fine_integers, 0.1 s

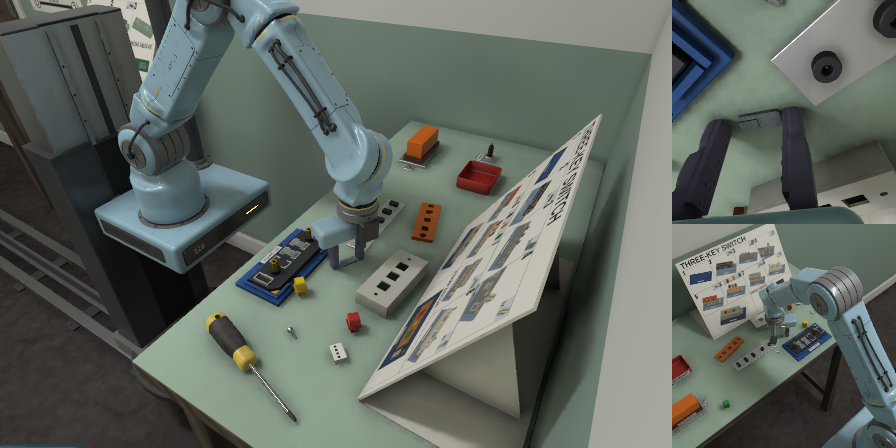R 573 -5 13, 0 0 -100, 49 87 0, 39. Camera 856 -500 513, -44 67 -61, 84 54 -2
57303,-451,1288,-7926,-30358,15,3949

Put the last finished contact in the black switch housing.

57304,-441,1310,-7929,-30364,152,2549
